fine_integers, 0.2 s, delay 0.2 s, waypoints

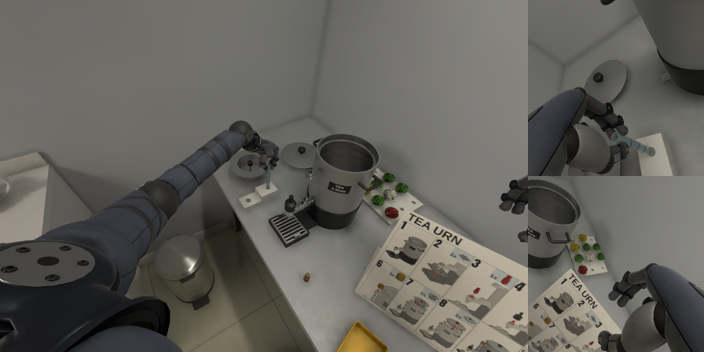R 501 -200 452, 0 0 -100, 98 18 0, 41, tips 15 19 124, 23 75 126, 6 74 126, -10 40 66, -22 39 60. L 684 346 157, 0 0 -100, -96 26 0, 7, tips 15 -36 124, 24 -57 125, 7 -58 125, -10 -40 63, -21 -39 57. Base. Camera 121 40 762, 61 35 -71, 50 -87 0
50149,-19988,45184,20097,24126,-21,4061,1475,1919,12430,2331,7510,12551,588,7450,12568,-980,3999,6591,-2151,3905,5962,68408,34593,15716,19032,-24953,-37,657,1537,-3597,12388,2382,-5700,12524,655,-5808,12509,-961,-4007,6305,-2085,-3913,5682,0,0,0

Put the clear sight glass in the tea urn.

50164,-19986,45219,19958,24191,69,4061,1492,1921,12427,2328,7513,12549,585,7453,12565,-981,4003,6605,-2141,3898,6007,68358,34518,15836,19030,-24953,-32,0,1530,-4332,12213,2273,-5171,12445,643,-5399,12423,-957,-4001,5829,-2014,-4021,5349,-19,3,-2
